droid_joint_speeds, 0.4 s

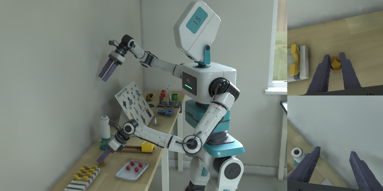R joints 108 48 -72 96 -103 94 34, 583 -251 389, 62 1 -78, 18 -98 13, 68. L joints 43 19 -40 82 -143 64 4, 656 78 30, 57 -35 -74, -52 -85 0, 22. Torso joints 400. Base. Camera 747 1501 739, -22 -94 -26, -97 24 -4

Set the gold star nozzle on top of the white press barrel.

[0.00, 0.00, 0.00, 0.00, 0.00, 0.00, 0.00, 0.47, 0.08, -0.01, 0.00, 0.07, 0.02, 0.13, 0.05, 0.86, 0.000, 0.000, 0.000, 0.000]
